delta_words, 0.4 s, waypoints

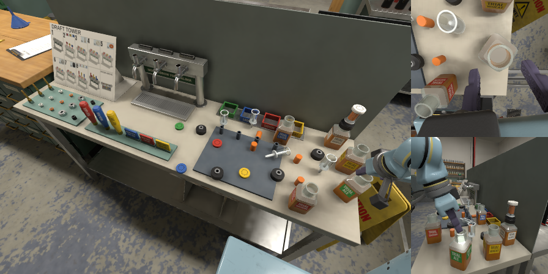R 450 496 283, 8 94 34, 97 0 -23, 52. Base. Camera 1472, 0 77 64, 100 0 0

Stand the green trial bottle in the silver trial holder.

R right 11 down 10 tipaway 1 ccw 1 B500500500
